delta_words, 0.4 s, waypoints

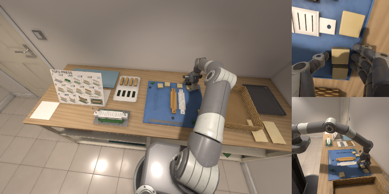R 419 837 713, 0 100 3, 1 -3 100, 63, tips 0 -45 176, 30 42 178, 0 42 178, -30 42 178. Base. Head 10 55. Camera 873, 0 82 57, 100 0 0

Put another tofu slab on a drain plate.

R down 5 close 16t500509500i500492500m500492500r500492500 B500500500
